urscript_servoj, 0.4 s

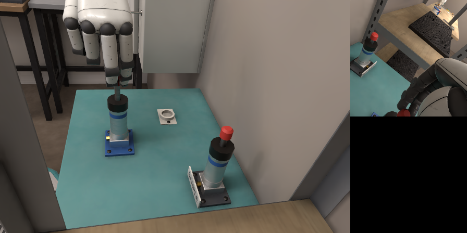R joints 0 2 95 -63 90 55, 579 -125 198, 0 1 -100, 26 -97 -1, 11, tips 21 47 176, 34 79 178, 9 79 177, -14 61 79, -31 59 72. Torso joints 385. Camera 663 -579 450, 8 79 -61, 99 -2 11
servoj([0.0085, 0.0326, 1.6526, -1.0985, 1.5670, 0.9621])
rq_move(235)
set_thumb([0.021, 0.047, 0.176])
set_index([0.034, 0.079, 0.178])
set_middle([0.009, 0.079, 0.177])
set_ring([-0.014, 0.061, 0.079])
set_little([-0.031, 0.059, 0.072])
set_torso([0.385])

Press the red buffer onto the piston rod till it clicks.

servoj([0.0064, 0.0350, 1.6683, -1.0936, 1.5502, 0.9816])
rq_move(255)
set_thumb([0.024, 0.075, 0.166])
set_index([0.030, 0.064, 0.172])
set_middle([0.008, 0.066, 0.171])
set_ring([-0.015, 0.061, 0.079])
set_little([-0.030, 0.059, 0.073])
